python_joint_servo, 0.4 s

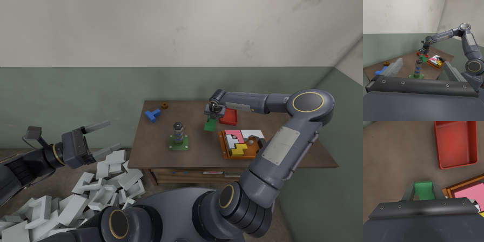R joints 36 41 44 99 107 -55 68, 538 -291 85, 27 -13 -95, -45 -89 -1, 43. L joints 20 -15 -13 132 63 80 60, 317 175 348, 45 -89 -13, -88 -46 10, 110. Torso joints 511. Camera 47 -13 700, 63 -10 -77, -17 -99 0
right.servo_j([0.625, 0.715, 0.761, 1.721, 1.873, -0.961, 1.187])
right.gripper.move(0.043)
left.servo_j([0.353, -0.260, -0.235, 2.298, 1.099, 1.405, 1.054])
left.gripper.move(0.110)
torso.move(0.511)

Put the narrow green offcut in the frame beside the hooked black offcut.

right.servo_j([0.960, 0.556, 0.870, 1.810, 2.039, -0.879, 0.779])
right.gripper.move(0.041)
left.servo_j([0.353, -0.258, -0.234, 2.298, 1.100, 1.403, 1.053])
